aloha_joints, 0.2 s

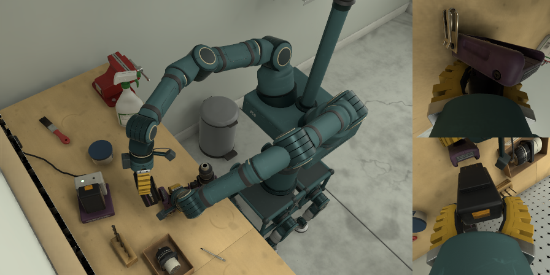R joints 0 67 44 42 -55 75 -128, 754 -18 195, 22 18 -96, 35 90 25, 63. L joints 2 63 9 69 11 56 -13, 653 16 35, -12 -60 -79, -13 -78 61, 30. Torso joints 223. Camera 998 564 1234, -39 -46 -80, -79 61 3
[0.040, 1.099, 0.159, 1.198, 0.189, 0.969, -0.221, 0.34, -0.006, 1.169, 0.774, 0.737, -0.964, 1.306, -2.237, 0.73, 0.223]

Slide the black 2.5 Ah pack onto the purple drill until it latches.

[0.045, 1.108, 0.161, 1.198, 0.190, 0.961, -0.229, 0.00, 0.008, 1.160, 0.764, 0.782, -0.958, 1.280, -2.220, 0.61, 0.222]
